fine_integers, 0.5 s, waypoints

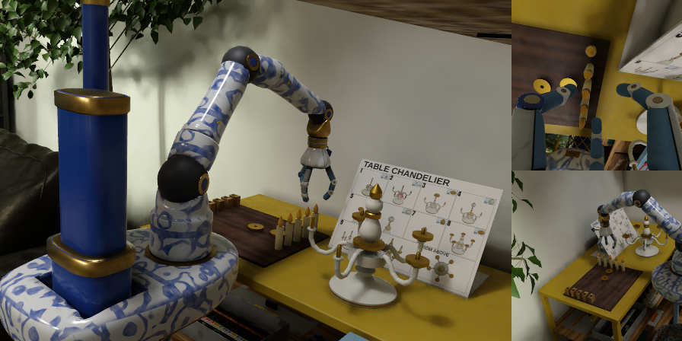R 579 -7 160, 0 -1 -100, -35 -94 1, 67, tips 0 -41 146, 36 20 146, -36 21 146. Base. Camera -631 -772 582, 75 62 -25, 65 -76 7
57931,-681,16036,30823,-5598,-1,6714,0,-4138,14614,3619,2045,14647,-3638,2051,14634,0,0,0

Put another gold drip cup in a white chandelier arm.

53439,6979,10245,31122,-4262,30,6771,0,-4162,14618,3654,2055,14652,-3675,2061,14639,-12,23,0
